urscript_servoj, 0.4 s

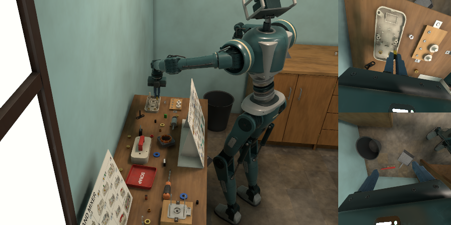R joints 59 58 -69 69 -103 80 -48, 499 -460 130, -1 -1 -100, -83 55 1, 92. L joints 79 47 -106 75 -91 65 -19, 516 325 94, 0 0 -100, -75 -66 0, 8. Torso joints 476. Base. Camera -889 1630 1275, 58 -59 -56, -70 -71 2
servoj([1.0383, 1.0202, -1.1994, 1.1993, -1.7942, 1.4018, -0.8360]) # right
rq_move(41) # right
servoj([1.3749, 0.8134, -1.8523, 1.3028, -1.5904, 1.1304, -0.3327]) # left
rq_move(237) # left
set_torso([0.476])
set_base([0.000, 0.000, 0.0000])

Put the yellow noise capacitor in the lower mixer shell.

servoj([1.0384, 1.0194, -1.1995, 1.1982, -1.7943, 1.4020, -0.8364]) # right
servoj([1.3515, 0.7980, -1.8530, 1.2769, -1.5930, 1.1106, -0.3444]) # left
rq_move(255) # left
set_base([0.000, 0.000, 0.0004])
